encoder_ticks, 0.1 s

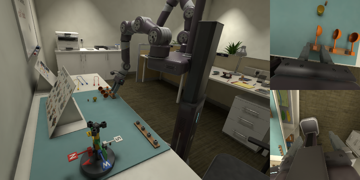R joints -4 -3 29 127 0 27 4, 305 -172 343, 0 0 -100, 0 -100 0, 94. L joints -11 68 16 101 72 -28 -170, 408 220 74, 15 42 -89, 94 -35 -1, 35. Torso joints 844. Base. Camera -360 903 528, 58 -72 -39, -76 -65 6
2003,2011,2381,3496,2048,2351,2094,94,1919,2825,2233,3193,2866,1730,114,35,844,0,0,2048

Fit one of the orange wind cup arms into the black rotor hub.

2003,2011,2382,3497,2048,2351,2094,94,1924,2846,2239,3169,2848,1726,135,35,844,0,0,2048
